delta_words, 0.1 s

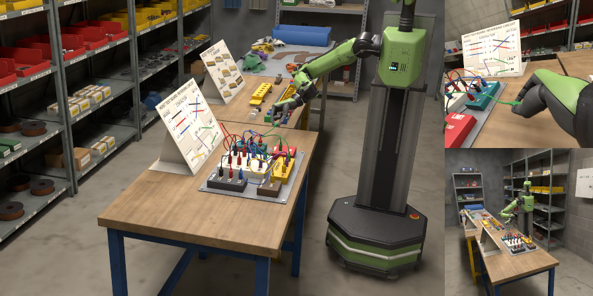R 250 799 2139, -27 70 -66, -94 -5 33, 1, tips 17 35 125, 16 58 125, 6 45 63, -10 42 56. Base. Camera 1676, 0 40 92, 100 -1 0

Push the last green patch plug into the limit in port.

R right 0 tipaway 0 close 1t500512496i502489496m500500499r500501500
